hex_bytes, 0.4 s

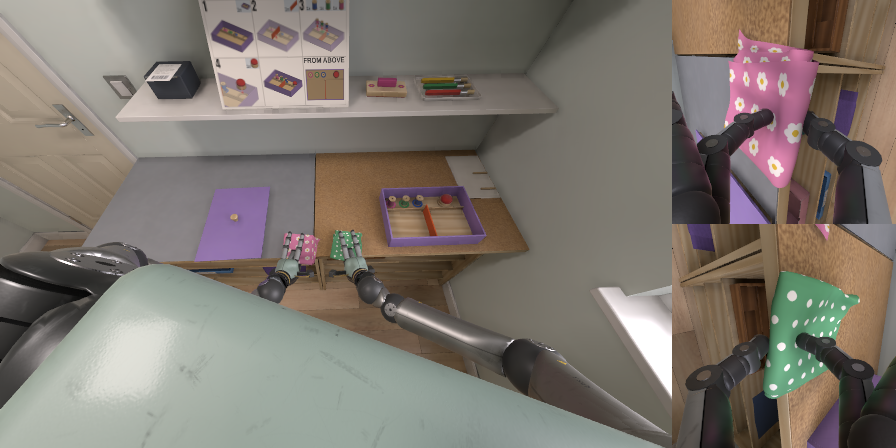R 40 789 350, -26 65 71, -3 -74 67, 23, tips 0 -22 145, 23 102 129, 0 19 147, -23 102 129. L -143 790 345, 18 66 73, 1 74 -67, 22, tips 0 22 145, 23 -98 133, 0 -17 147, -23 -103 129. Base. Head 19 57. Camera 799, 0 84 54, 100 0 0

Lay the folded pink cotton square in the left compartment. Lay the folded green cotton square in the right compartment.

8037CD7DD800800800F158008538008008008008007B880180080080080382A7E0800800800F798007AC800800800800800856801800800800800800800800800
